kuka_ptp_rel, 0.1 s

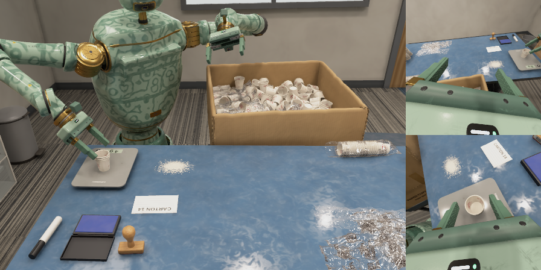R joints 62 116 -67 132 -68 27 -43, 424 -392 95, 58 40 -71, 56 -83 0, 70. L joints 109 62 -69 140 81 -57 -136, 497 93 297, 64 -67 -37, -77 -57 -29, 110. Torso joints 181. Camera 1376 -778 691, -66 57 -50, 67 75 -3

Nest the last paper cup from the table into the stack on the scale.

R: PTP_REL {A1 2.12, A2 1.96, A3 1.24, A4 0.60, A5 0.36, A6 2.85, A7 0.74}
